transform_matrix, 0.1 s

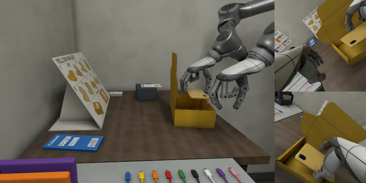R 637 -33 120, 1 0 -100, 100 5 1, 69, tips 12 8 134, 26 93 135, 7 93 135, -11 47 60. L 576 180 133, 0 0 -100, -100 -5 0, 34, tips 15 -26 134, 26 -76 136, 7 -76 135, -11 -43 71. Base. Camera 773 758 315, 14 -96 -26, -99 -15 1
right matrix: -0.053 0.999 0.007 0.637 0.999 0.053 -0.002 -0.033 -0.002 0.006 -1.000 0.120; gripper: 0.069; thumb: 0.012 0.008 0.134; index: 0.026 0.093 0.135; middle: 0.007 0.093 0.135; ring: -0.011 0.047 0.060
left matrix: 0.055 -0.999 0.003 0.576 -0.999 -0.055 -0.001 0.180 0.001 -0.003 -1.000 0.133; gripper: 0.034; thumb: 0.015 -0.026 0.134; index: 0.026 -0.076 0.136; middle: 0.007 -0.076 0.135; ring: -0.011 -0.043 0.071
base: 0.000 0.000 0.000

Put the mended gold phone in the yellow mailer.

right matrix: -0.053 0.999 0.007 0.640 0.999 0.053 -0.002 -0.033 -0.003 0.007 -1.000 0.115; gripper: 0.054; thumb: 0.013 0.025 0.133; index: 0.025 0.086 0.135; middle: 0.007 0.084 0.134; ring: -0.011 0.046 0.060
left matrix: 0.055 -0.999 0.003 0.576 -0.999 -0.055 0.000 0.180 0.000 -0.003 -1.000 0.133; gripper: 0.033; thumb: 0.014 -0.027 0.134; index: 0.026 -0.075 0.135; ring: -0.010 -0.043 0.071
